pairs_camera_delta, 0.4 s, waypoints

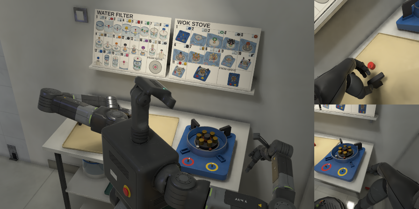R 405 254 1614, -50 67 56, 36 -42 83, 96, tips 15 -12 123, 21 106 124, 4 106 125, -13 107 122, -28 104 102. L -168 115 1992, 0 83 56, -45 50 -74, 26, tips 15 -26 124, 24 -67 125, 7 -68 125, -10 -40 66, -21 -39 60. Base. Camera 1309, 0 -83 -56

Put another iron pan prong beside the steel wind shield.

R: position x=+0 y=+0 z=+0 | L: position x=+2 y=+27 z=+20 grip=-1 thumb thumb_x=+0 thumb_y=+1 thumb_z=+0 index index_x=+0 index_y=+0 index_z=+0 middle middle_x=+0 middle_y=+0 middle_z=+0 ring ring_x=+0 ring_y=+0 ring_z=-1 little little_x=+1 little_y=+0 little_z=+0 | base forward=+0 left=+0 turn_left=+0.0
